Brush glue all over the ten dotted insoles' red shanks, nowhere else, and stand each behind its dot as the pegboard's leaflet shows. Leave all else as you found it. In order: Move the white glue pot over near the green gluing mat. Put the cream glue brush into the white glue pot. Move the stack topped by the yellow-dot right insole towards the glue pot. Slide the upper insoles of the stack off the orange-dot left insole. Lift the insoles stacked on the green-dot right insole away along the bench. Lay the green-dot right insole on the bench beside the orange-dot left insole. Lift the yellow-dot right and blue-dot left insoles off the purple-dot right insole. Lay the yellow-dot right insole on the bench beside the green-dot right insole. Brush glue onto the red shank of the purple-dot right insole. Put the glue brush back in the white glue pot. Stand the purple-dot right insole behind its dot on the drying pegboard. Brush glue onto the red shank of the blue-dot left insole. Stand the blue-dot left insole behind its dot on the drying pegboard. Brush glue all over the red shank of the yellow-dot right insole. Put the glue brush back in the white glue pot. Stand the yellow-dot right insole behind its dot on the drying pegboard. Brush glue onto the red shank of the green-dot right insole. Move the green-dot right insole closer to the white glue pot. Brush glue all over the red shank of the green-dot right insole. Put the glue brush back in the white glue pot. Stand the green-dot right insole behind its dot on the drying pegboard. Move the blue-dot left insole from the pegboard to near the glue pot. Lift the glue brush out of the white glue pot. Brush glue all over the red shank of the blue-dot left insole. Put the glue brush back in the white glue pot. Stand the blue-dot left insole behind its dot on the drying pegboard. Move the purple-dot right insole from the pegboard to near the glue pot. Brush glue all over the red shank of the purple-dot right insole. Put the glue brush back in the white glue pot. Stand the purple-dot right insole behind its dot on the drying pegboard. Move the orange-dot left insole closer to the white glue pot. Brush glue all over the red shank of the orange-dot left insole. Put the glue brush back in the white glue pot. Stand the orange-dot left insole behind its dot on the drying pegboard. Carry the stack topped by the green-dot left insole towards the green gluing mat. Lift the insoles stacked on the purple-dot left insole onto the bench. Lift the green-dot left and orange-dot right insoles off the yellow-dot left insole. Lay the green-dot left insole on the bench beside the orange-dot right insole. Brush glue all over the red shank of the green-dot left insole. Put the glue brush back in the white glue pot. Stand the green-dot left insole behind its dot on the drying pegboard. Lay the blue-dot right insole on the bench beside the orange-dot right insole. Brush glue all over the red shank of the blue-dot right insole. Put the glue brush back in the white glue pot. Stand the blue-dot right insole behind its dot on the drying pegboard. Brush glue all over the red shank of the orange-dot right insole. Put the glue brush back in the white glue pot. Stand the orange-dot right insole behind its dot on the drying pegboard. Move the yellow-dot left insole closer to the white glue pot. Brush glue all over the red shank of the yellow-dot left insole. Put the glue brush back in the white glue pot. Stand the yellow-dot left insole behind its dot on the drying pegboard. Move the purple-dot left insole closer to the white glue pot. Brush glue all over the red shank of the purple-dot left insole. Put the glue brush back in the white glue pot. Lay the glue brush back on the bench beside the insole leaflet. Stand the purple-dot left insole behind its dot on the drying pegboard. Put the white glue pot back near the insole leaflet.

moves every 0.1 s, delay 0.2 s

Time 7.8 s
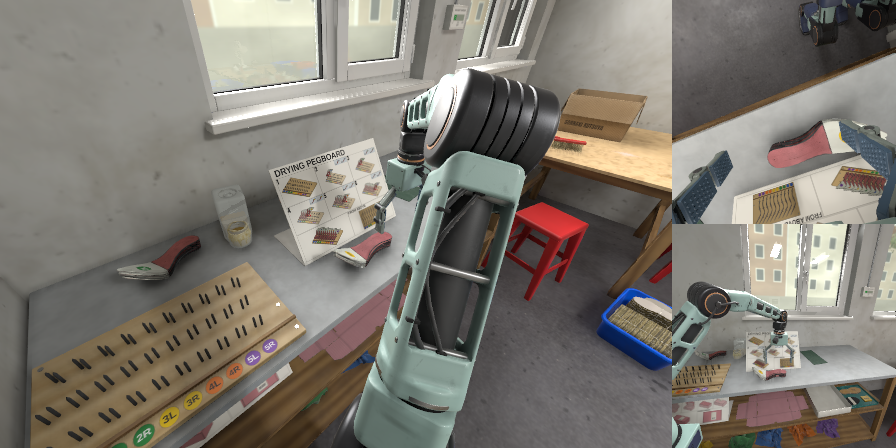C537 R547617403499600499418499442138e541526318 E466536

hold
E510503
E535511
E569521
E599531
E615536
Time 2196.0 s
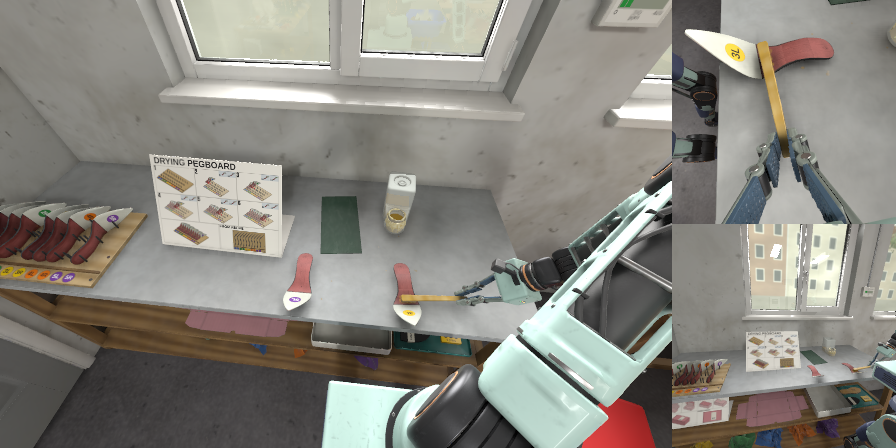C549 R596686339451586515499482598013e602546303 E506549

R474498501500500499500
R476500501
R487502500
R499502500
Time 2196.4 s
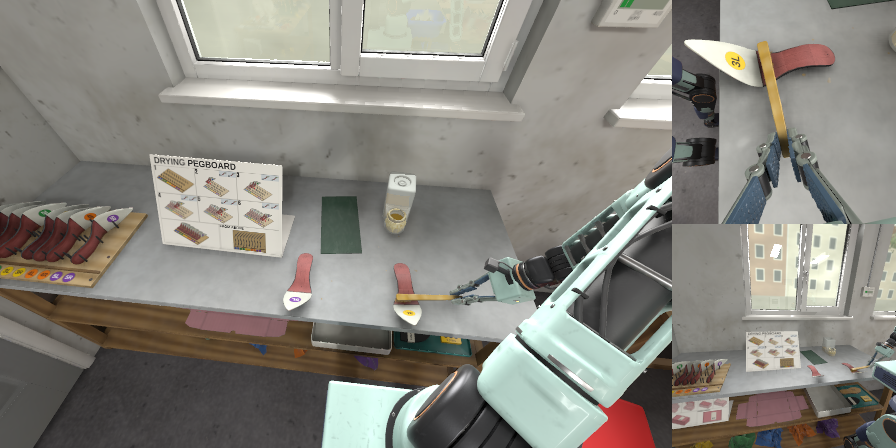C549 R590685339452587515500482598013e600544303 E506549

R511502500500500500500
R520501499500500499500
R524500499
R521499499500500499500
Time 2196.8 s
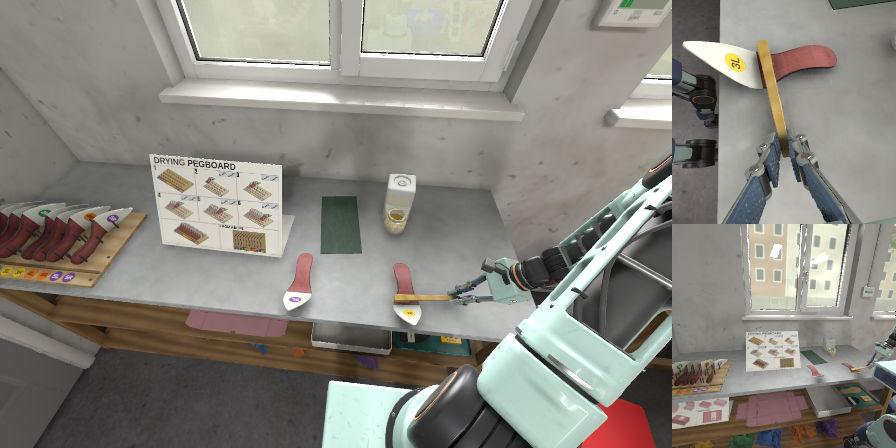C549 R591686339452586515500482598013e600544303 E506549

R503498500
R484497501
R475498501
R476501500
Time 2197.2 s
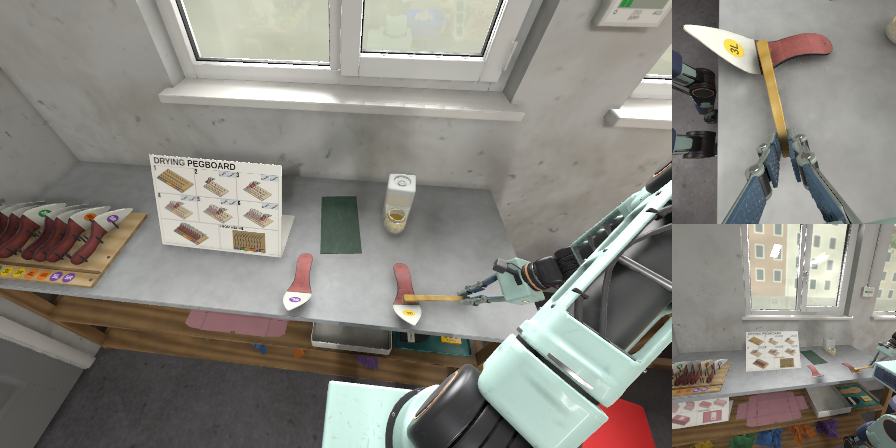C549 R596686339453587516500482598013e601545303 E506549

R486502500
R499502500500500500500
R512501500
R520500500
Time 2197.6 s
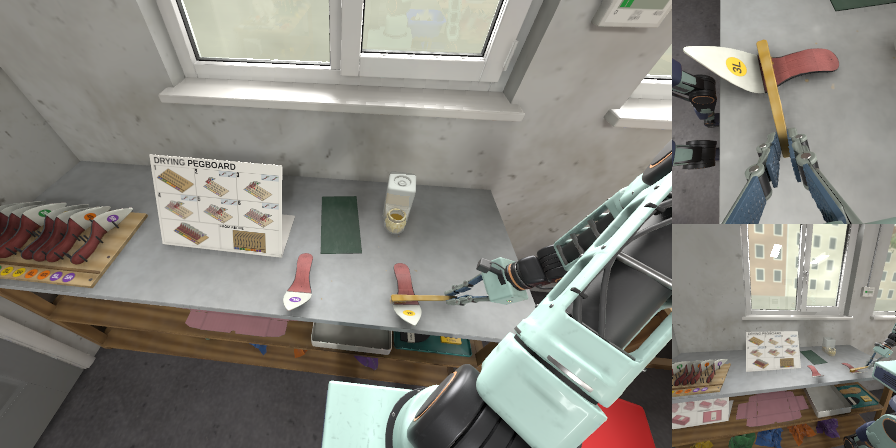C549 R588686339453587515499482598013e599543303 E506549

R523500499500500499500
R521500499
R504498500500501499500
R485497500
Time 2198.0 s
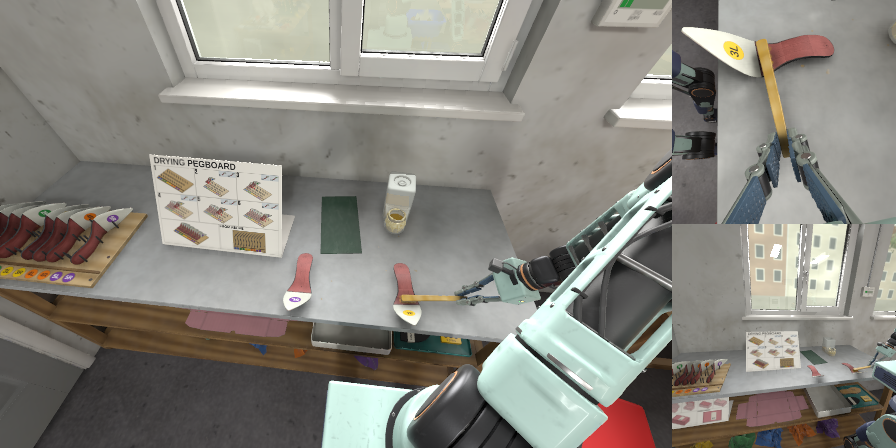C549 R596686339454588515499482598013e600545303 E506549

R474498501
R475500501
R487502500
R499502500
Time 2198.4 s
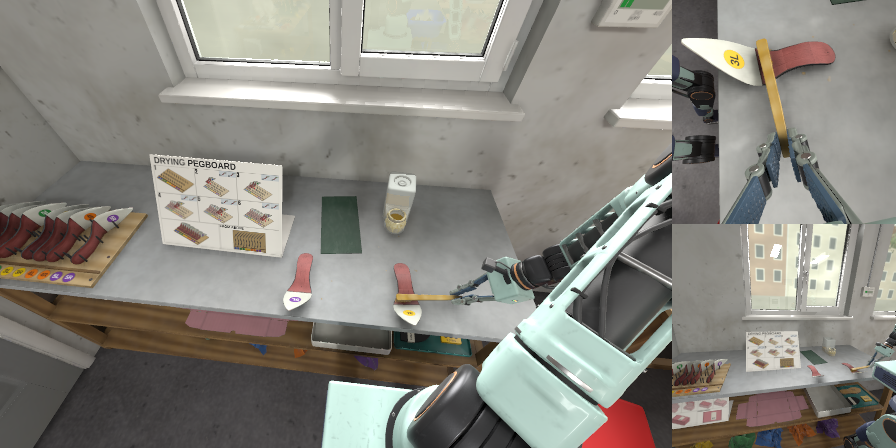C549 R590685339455588516500482598013e599542303 E506549

R511502500500500500500
R519501499
R523500499500500499500
R521499499
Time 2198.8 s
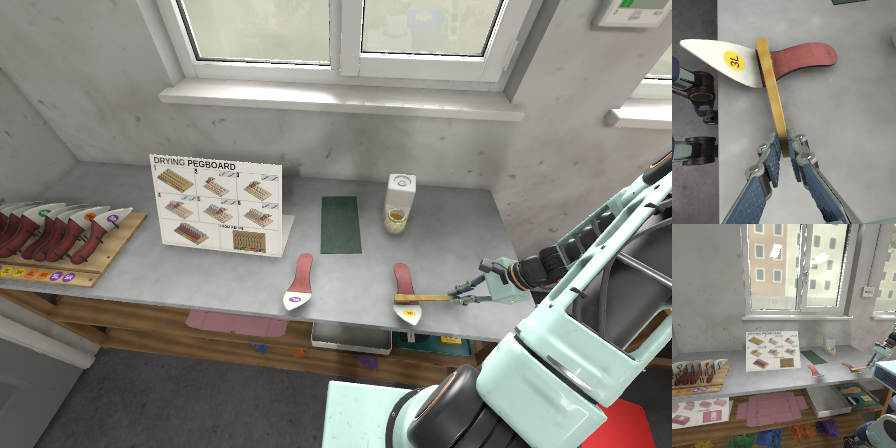C549 R591686339455588516500482598013e599543303 E506549

R504498500
R485497501
R475498501
R476500501
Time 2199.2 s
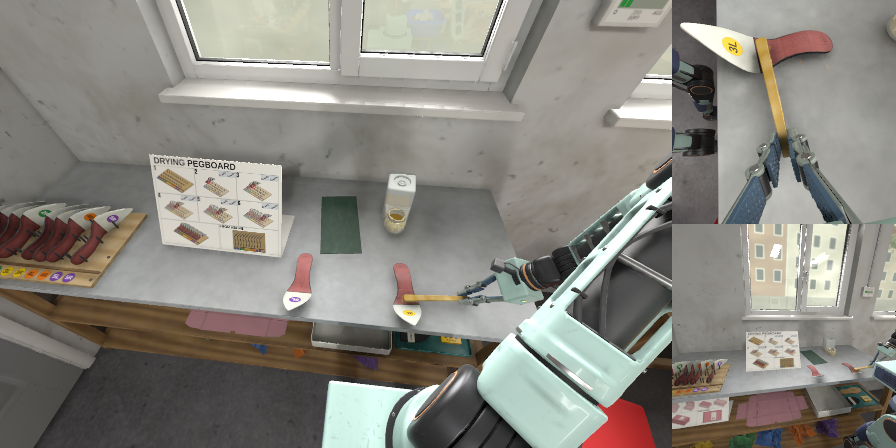C549 R597686339456588516500482598013e600544303 E506549

R486502500500500500500
R498502500
R511501500500500500500
R520500499500500499500
